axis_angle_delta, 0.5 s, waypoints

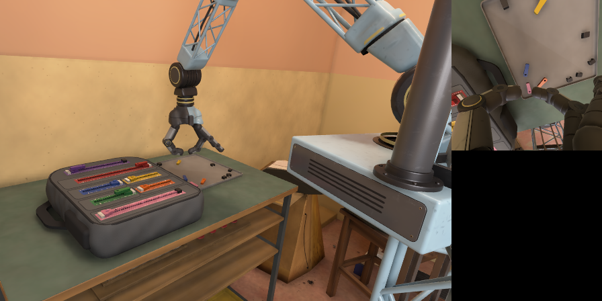R 674 285 829, 0 -7 -100, 0 -100 7, 17, tips 0 -21 158, 30 124 157, 0 19 161, -30 125 157. Base. Camera -307 629 1184, 85 -44 -30, -43 -90 9

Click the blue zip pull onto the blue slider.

position: 2.0 -0.8 -7.1; rotation: 0.03 -0.05 -1.00 8.4; gripper: 1.7; thumb: 0.0 0.0 0.0; index: 0.0 -0.1 0.1; middle: 0.0 0.0 0.0; ring: 0.0 0.0 0.0
base: 0.0 0.0 0.0
